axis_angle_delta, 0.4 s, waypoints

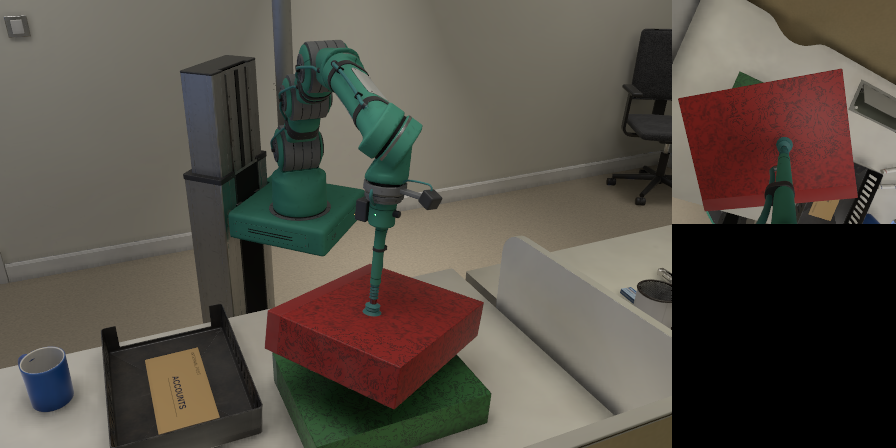R 479 -551 216, -3 -13 -99, -19 -97 13, 0. Camera 770 -1370 824, -36 82 -45, 92 40 -1

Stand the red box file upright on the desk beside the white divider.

position: 2.8 3.6 3.8; rotation: -0.29 -0.01 0.96 25.0
